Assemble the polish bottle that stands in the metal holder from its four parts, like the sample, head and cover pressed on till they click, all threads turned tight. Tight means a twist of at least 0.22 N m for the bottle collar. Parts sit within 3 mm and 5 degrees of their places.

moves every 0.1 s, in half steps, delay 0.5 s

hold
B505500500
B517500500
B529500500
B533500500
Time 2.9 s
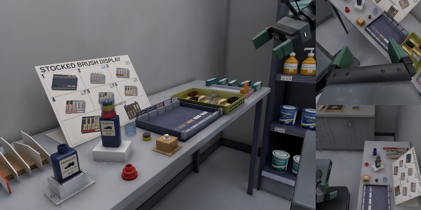C517 R581515420416554498481474595094e604443351

B525500500
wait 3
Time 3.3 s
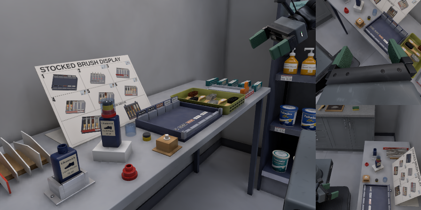C517 R577514422416554498481474595094e602443353

hold
R486510497500500500460
R472520490499502502460
R447538482499506502460
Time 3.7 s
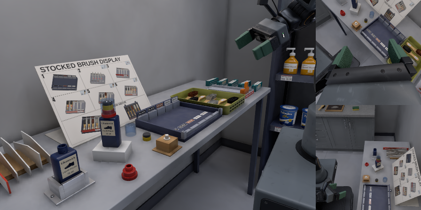C517 R570515428416554498481474595094e594443359

R430552476499508504500
R419560472497512503460
R417562471496514500468
R413564470491516497500
